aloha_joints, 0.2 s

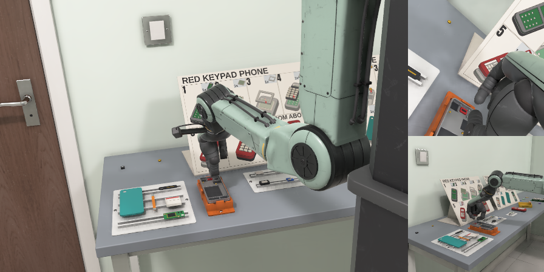R joints 3 -6 103 -19 -64 24, 526 -69 847, -4 -7 -100, 90 -43 0, 2, tips 22 40 129, 24 72 131, 8 50 86, -13 49 77. Torso joints 772. Base. Camera -328 462 1350, 80 -48 -37, -53 -84 -6
[0.053, -0.111, 1.792, -0.324, -1.117, 0.427, 0.02, 0.022, 0.040, 0.129, 0.024, 0.072, 0.131, 0.008, 0.050, 0.086, -0.013, 0.049, 0.077, 0.772, 0.000, 0.000, 0.000]

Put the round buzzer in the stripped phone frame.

[0.053, -0.111, 1.793, -0.325, -1.118, 0.428, 0.02, 0.022, 0.039, 0.129, 0.024, 0.072, 0.131, 0.008, 0.052, 0.088, -0.013, 0.049, 0.079, 0.772, 0.000, 0.000, 0.000]
